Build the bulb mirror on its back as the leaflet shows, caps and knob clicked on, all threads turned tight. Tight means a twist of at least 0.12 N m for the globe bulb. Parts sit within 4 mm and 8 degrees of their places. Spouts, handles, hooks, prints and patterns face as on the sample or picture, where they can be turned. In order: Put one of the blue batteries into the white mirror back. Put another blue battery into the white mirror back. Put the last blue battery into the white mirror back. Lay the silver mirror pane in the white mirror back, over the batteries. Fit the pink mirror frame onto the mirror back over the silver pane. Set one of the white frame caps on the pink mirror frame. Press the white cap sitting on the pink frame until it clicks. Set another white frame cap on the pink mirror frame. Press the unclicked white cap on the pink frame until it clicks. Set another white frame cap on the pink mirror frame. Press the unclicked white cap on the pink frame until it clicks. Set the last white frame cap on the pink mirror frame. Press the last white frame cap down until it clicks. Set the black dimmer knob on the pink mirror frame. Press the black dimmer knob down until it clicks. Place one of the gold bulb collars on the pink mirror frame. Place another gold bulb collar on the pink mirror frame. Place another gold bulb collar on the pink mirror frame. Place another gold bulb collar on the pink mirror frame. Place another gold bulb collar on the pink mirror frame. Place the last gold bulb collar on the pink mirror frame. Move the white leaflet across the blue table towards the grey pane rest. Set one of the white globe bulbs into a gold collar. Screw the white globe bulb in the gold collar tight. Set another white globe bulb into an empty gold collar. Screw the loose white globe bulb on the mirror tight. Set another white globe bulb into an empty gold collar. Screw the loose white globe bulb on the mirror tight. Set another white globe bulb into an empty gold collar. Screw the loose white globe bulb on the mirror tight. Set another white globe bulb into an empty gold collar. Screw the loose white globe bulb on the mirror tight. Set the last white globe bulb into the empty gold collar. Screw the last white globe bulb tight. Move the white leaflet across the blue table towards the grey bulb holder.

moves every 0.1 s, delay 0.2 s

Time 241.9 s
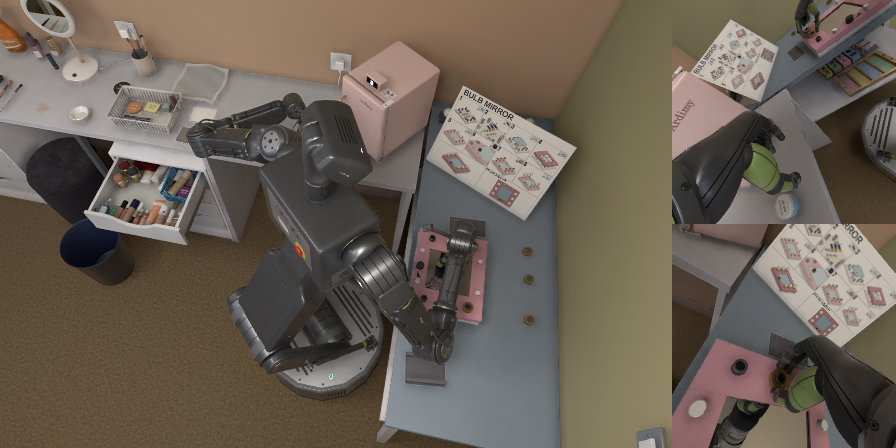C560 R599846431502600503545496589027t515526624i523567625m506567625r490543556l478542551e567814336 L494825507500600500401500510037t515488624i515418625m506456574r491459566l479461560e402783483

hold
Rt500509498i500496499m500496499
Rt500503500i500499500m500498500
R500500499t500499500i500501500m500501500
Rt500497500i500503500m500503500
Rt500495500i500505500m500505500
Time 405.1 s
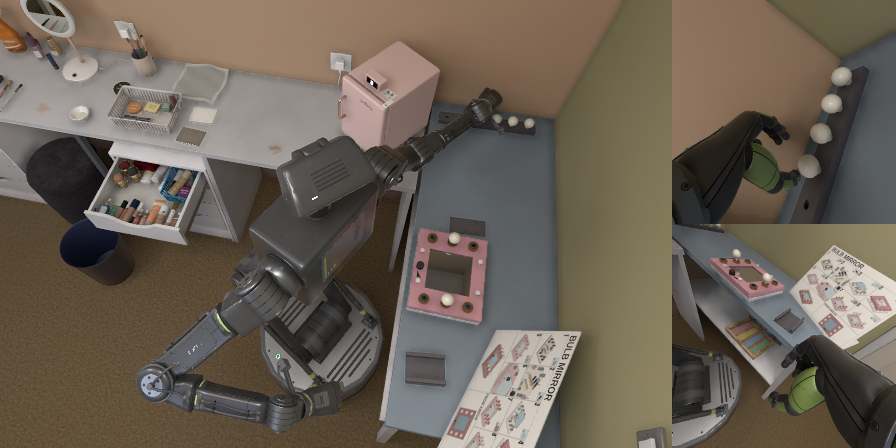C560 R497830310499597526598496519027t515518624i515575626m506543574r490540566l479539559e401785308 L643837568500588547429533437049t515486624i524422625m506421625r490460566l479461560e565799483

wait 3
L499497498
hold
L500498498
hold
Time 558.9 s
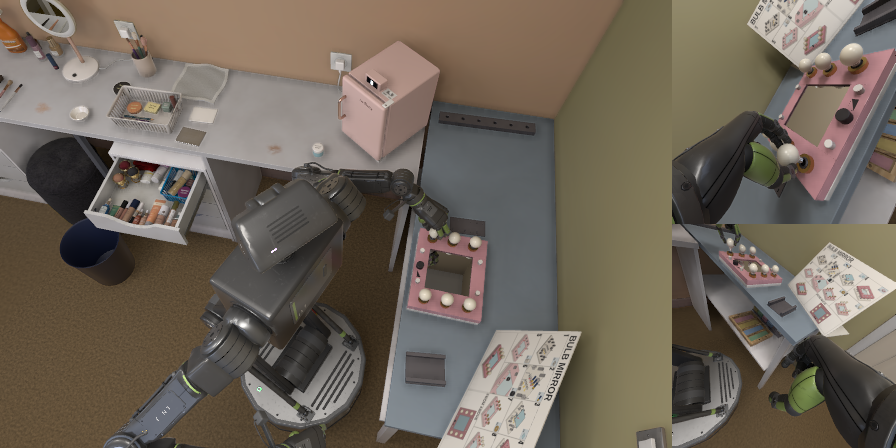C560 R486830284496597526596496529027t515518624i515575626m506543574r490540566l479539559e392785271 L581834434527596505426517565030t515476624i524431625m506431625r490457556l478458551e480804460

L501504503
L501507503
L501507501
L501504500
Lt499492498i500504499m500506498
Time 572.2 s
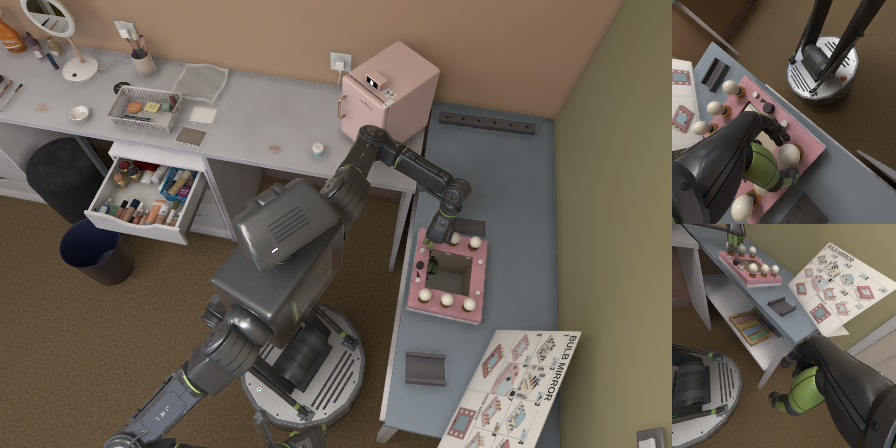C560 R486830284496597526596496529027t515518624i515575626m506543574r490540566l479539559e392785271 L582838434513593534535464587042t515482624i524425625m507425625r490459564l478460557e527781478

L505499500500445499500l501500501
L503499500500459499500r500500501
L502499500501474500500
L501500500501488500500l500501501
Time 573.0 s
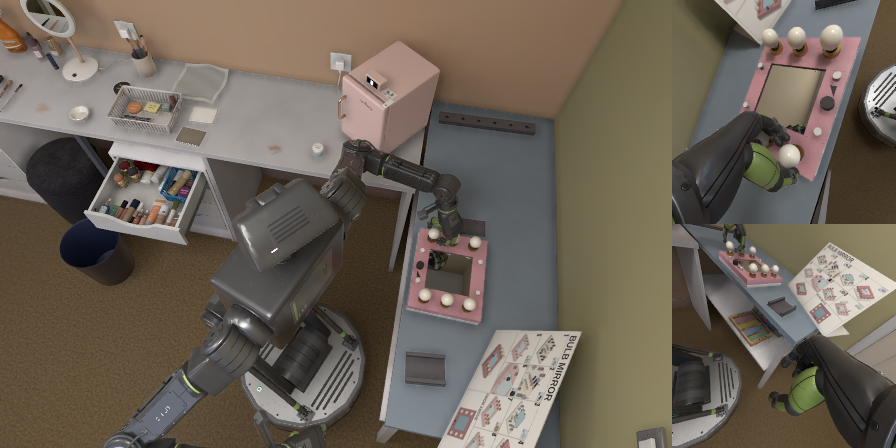C560 R486830284496597526596496529027t515518624i515575626m506543574r490540566l479539559e392785271 L583838434477593528440464571042t515482624i524425625m507425625r490459566l478461560e517792475

hold
L500500499500501500500t500489500i500511500m500511500
L500500499500502500500t500495500i500501500m500501500l500500499
L499499499500504500500t500501500i500503500m500503500
L499499499500508500500t500498499i500501500m499500500
L499500499500516500500t501491498i500506499m499506499r500500499
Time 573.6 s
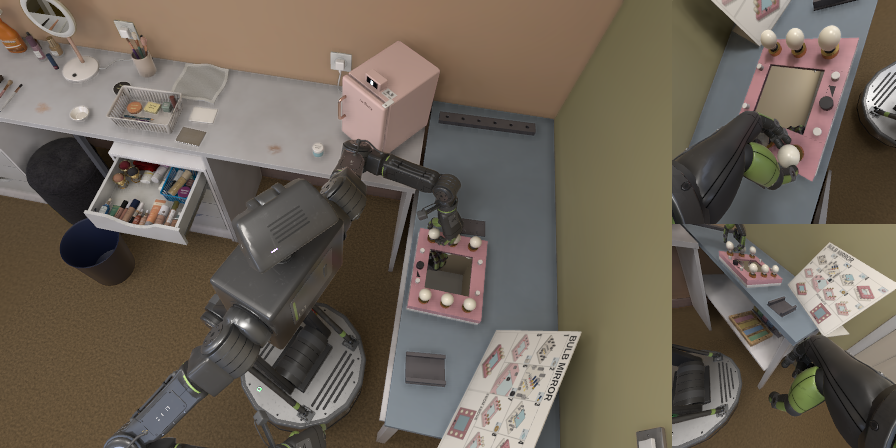C560 R486830284496597526596496529027t515518624i515575626m506543574r490540566l479539559e392785271 L583838434477593528441464572032t515478625i524431625m507431625r490459566l478461560e517792475

L499500499500525501500t501483497i499508499m500508498r500500497l501499497
L497500498500538501500t501481495i499508498m500509497
L496500498500549501500r500500497
L496500499500553501500t501481495i499508498r500500497l501500498
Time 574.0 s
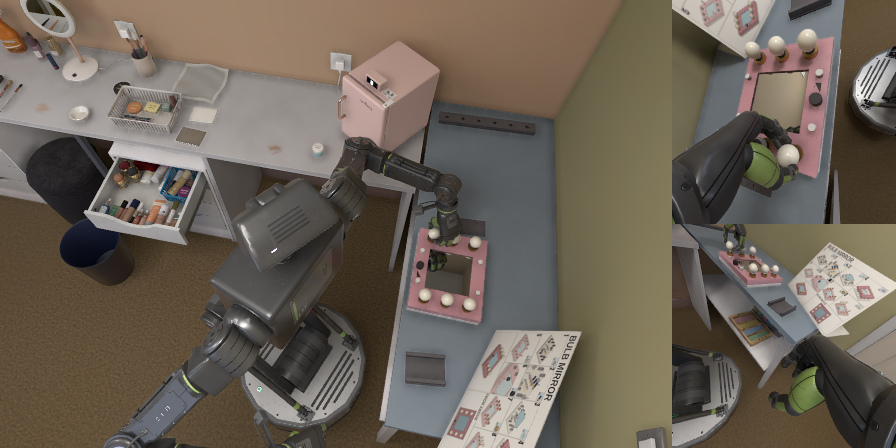C560 R486830284496597526596496529027t515518624i515575626m506543574r490540566l479539559e392785271 L583838434484593532459464584029t516476624i524433625m506432625r490459565l478461558e519789476

L496500500499555500500i499507498l500500498
L496500501499555500500r500500497l500500498
L496499502500555501500t500481495r500500497l500500498
L496500503500555501500
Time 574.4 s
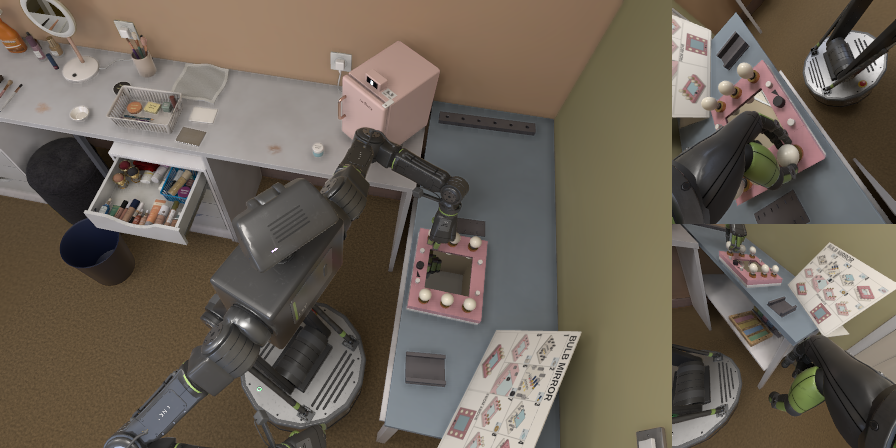C560 R486830284496597526596496529027t515518624i515575626m506543574r490540566l479539559e392785271 L582838434511593534529464589028t516476624i524433625m506432624r490460561l479460555e526782478

L497500503500554501500r500499497l500499498
L498499503500555501500
L499499504500555501500
L499499504500555501500r499499499l500499499
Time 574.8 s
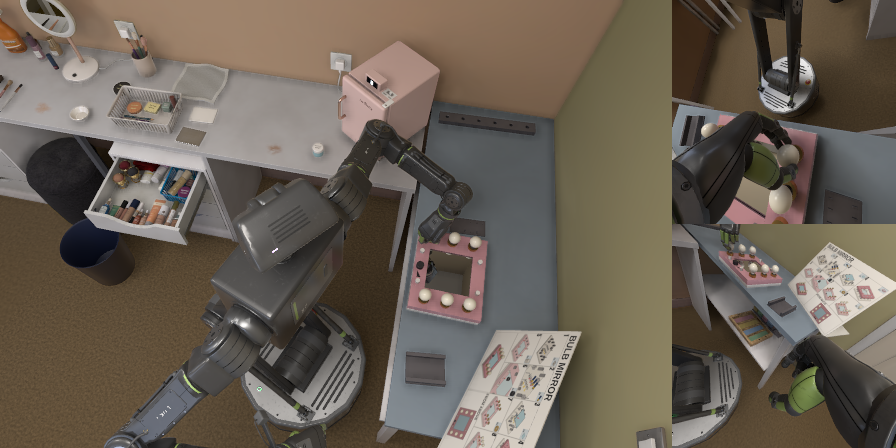C560 R486830284496597526596496529027t515518624i515575626m506543574r490540566l479539559e392785271 L582838434533593515584464539028t516476624i524434625m506432624r491459558l479460553e532774479

L500499504500552501500
L500499503500540501500
L499499501500525500500
L499499500501512500500t499481496r500499499
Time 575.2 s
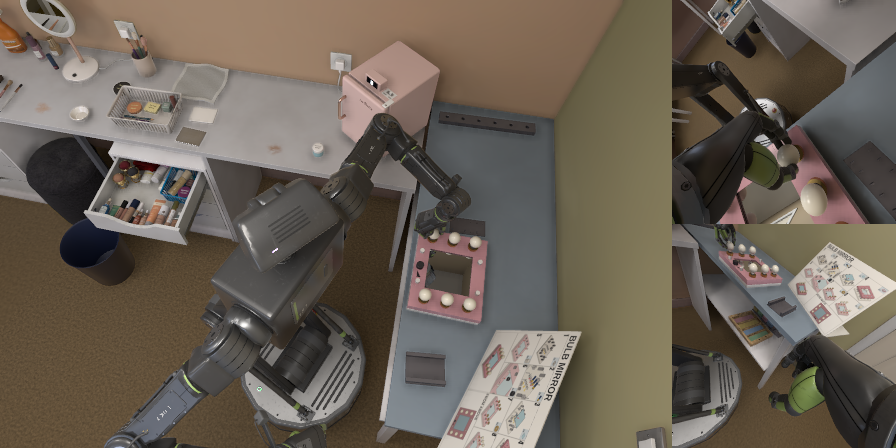C560 R486830284496597526596496529027t515518624i515575626m506543574r490540566l479539559e392785271 L582838435533593487587464466028t516476624i524433625m506432625r490458557l478459551e535769480

hold
hold
hold
L500499499500500500500
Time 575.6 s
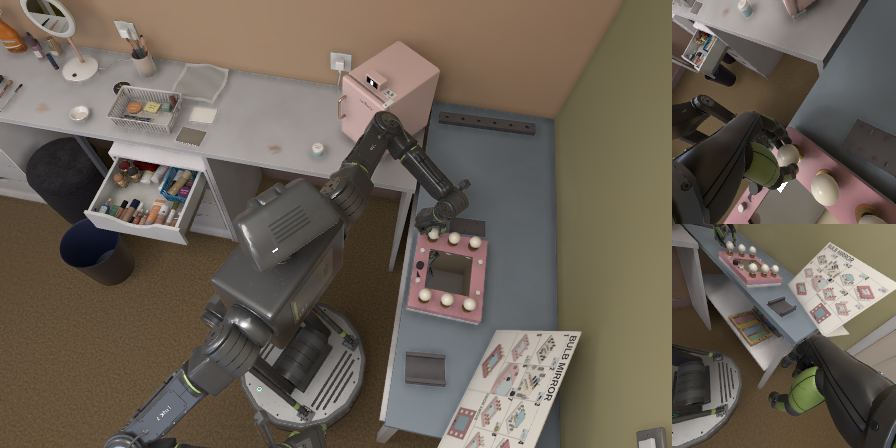C560 R486830284496597526596496529027t515518624i515575626m506543574r490540566l479539559e392785271 L582838435529593480577464447028t516476624i524433625m506432625r490457556l478459551e536767480

Lt498481495m500508498
hold
hold
L499499500500498500500t498485496i499506499m500507498
L498499499500496500500t499494499i500503500m500503499
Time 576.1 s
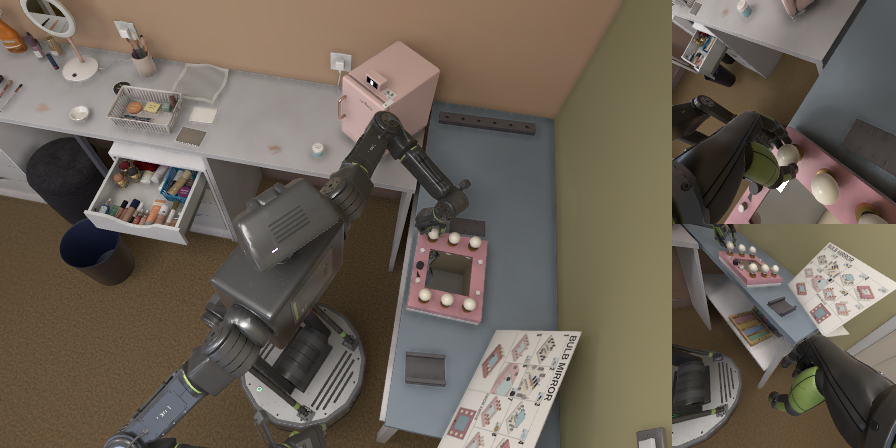C560 R486830284496597526596496529027t515518624i515575626m506543574r490540566l479539559e392785271 L582838435529593479576464446028t516476624i524433625m506432625r490457556l478459551e536767480

L498500499501489500500t500501500i500499500m500499500
L499500498501480500500t500502500i500497500m500497500
L499499496500464500500t500504500i500495500m500495500
L499499495500450499500t500505500i500493500m500494500r500500503l500500502
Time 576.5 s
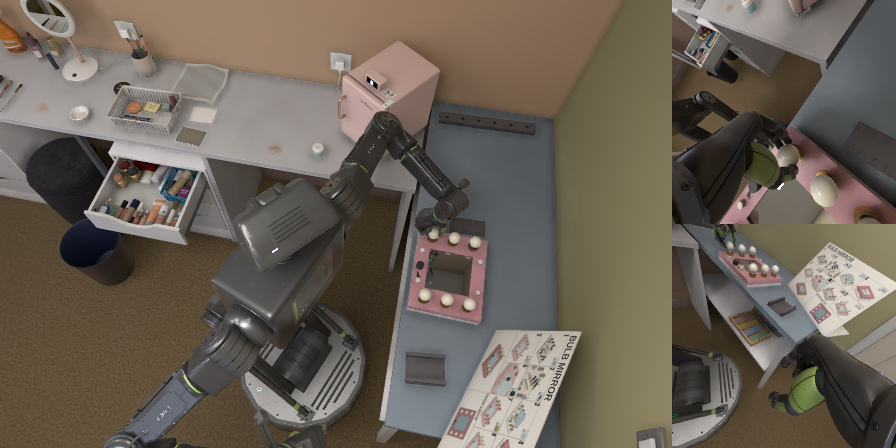C560 R486830284496597526596496529027t515518624i515575626m506543574r490540566l479539559e392785271 L582838435530593482580464452030t516477625i524433625m506431625r490457556l478459551e536768480

L500500495500444499500i500495500r500501504l500501503e493513499
L501500495500442499500t500502500r500502507l501503504
L502499495500443499500l501502505
L503499495500443500500t500499500r500499503l500500503
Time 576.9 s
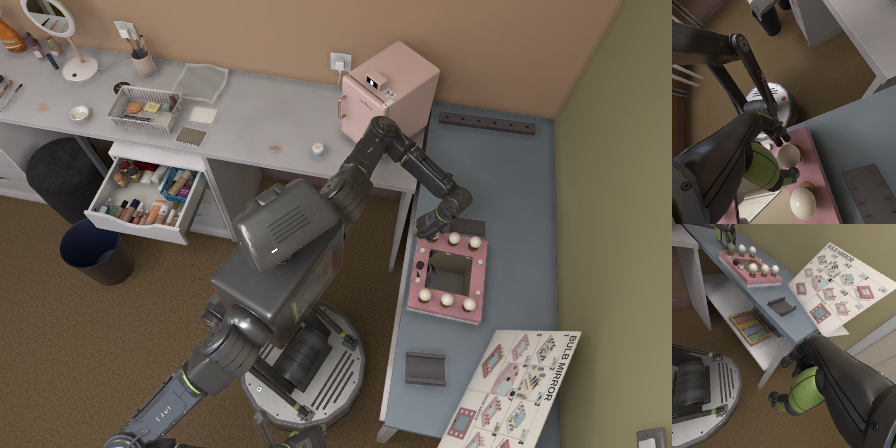C560 R486830284496597526596496529027t515518624i515575626m506543574r490540566l479539559e392785271 L582838434535593505593464511042t515482625i524425625m506425625r490458558l478459553e534772479

L504499496500443500500r500500502l500500503
L504500497500443499500r500500502
L504500498500443499500
L504499498501443500500l501500501
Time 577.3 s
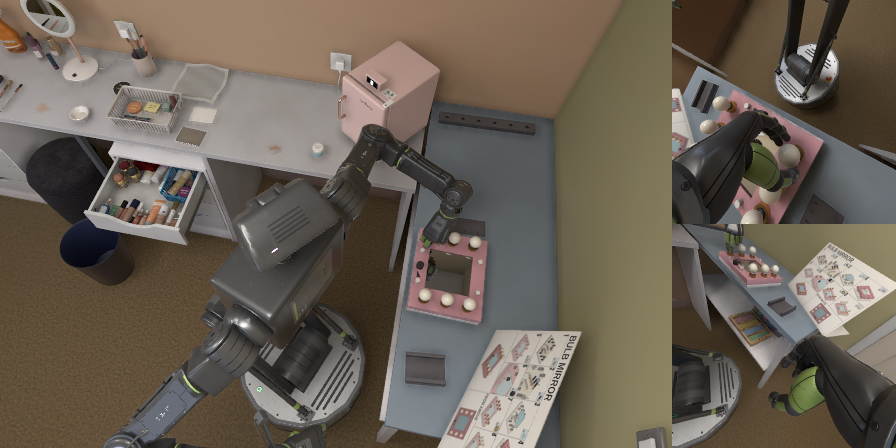C560 R486830284496597526596496529027t515518624i515575626m506543574r490540566l479539559e392785271 L582838434523593527561464571043t515482625i524425625m506424625r490459563l478461557e529780478

L505499499501443500500r500501501
L505499500500445499500
L503499500500459499500e487511496
L502499500500475500500
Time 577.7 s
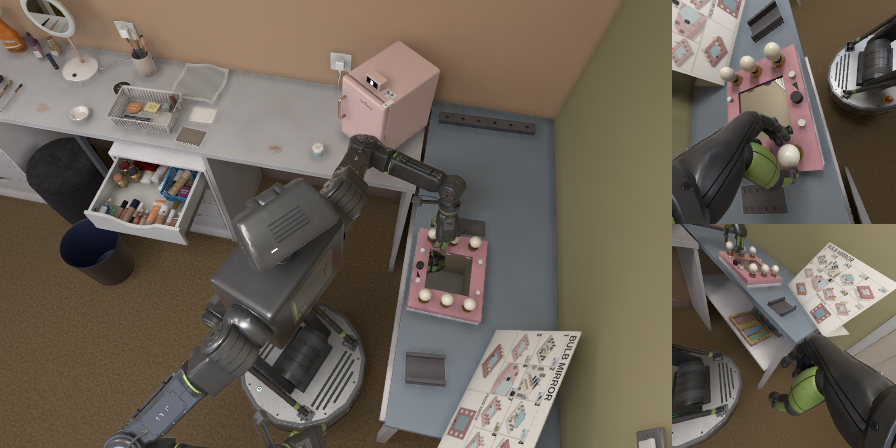C560 R486830284496597526596496529027t515518624i515575626m506543574r490540566l479539559e392785271 L583838434494593536486464592042t515482625i524425625m506424625r490459565l479461559e521789476

L501499500500488500500
hold
hold
hold
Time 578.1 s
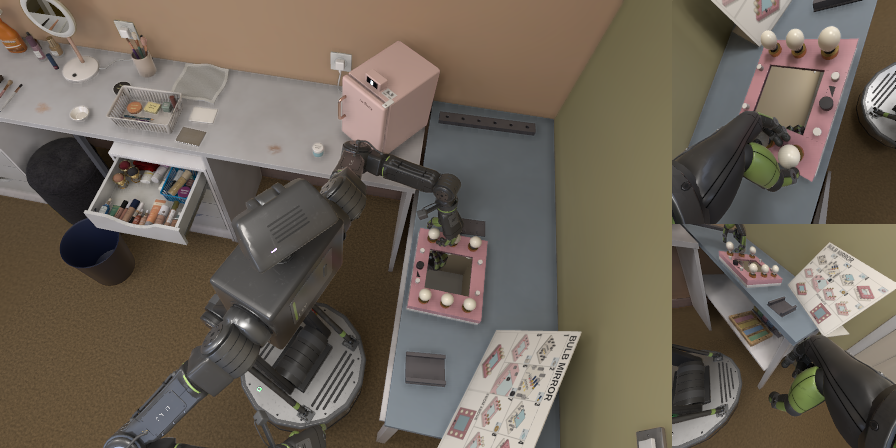C560 R486830284496597526596496529027t515518624i515575626m506543574r490540566l479539559e392785271 L583838434477593527440464572042t515482625i524425625m506424625r490460566l479461559e517793474

hold
L500500500501501500500t500489500i500511500m500511500
L500500500501502500500t500494499i499502500m500503499
L500500499500505500500t500496500i500503500m500504500
L500500499499508500500t500497499i500502499m500502499
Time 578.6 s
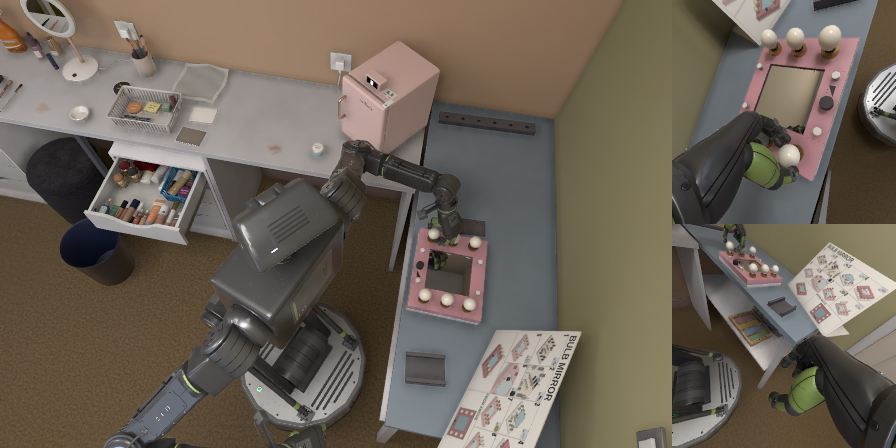C560 R486830284496597526596496529027t515518624i515575626m506543574r490540566l479539559e392785271 L583838434477593528440464572033t515478625i524430626m506430626r490460566l479461559e517792474

L499500499500515500500t500489498i500507499m500506499r500500498l500500499
L499500498500525500500t501482495i499509498m500509497r500500497l500500497
L497500498500539501500t501480495i499509498m500509497r500500497
L496500499500549501500r500500497l501499497
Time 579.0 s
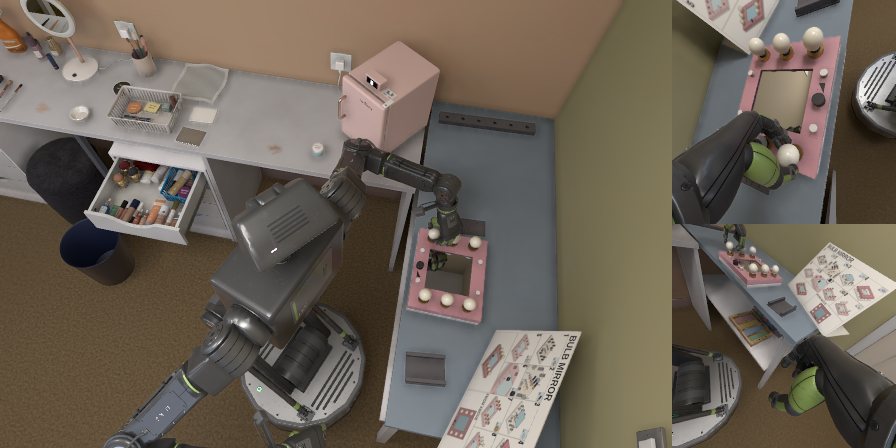C560 R486830284496597526596496529027t515518624i515575626m506543574r490540566l479539559e392785271 L583838434481593530450464579030t516477624i524432625m506431625r490460565l479461559e517791475

L496500499500554501500r500500497
L495500500500555501500r500500497l501499498
L496500501500555501500r500500497l500500498
L496500502500555501500
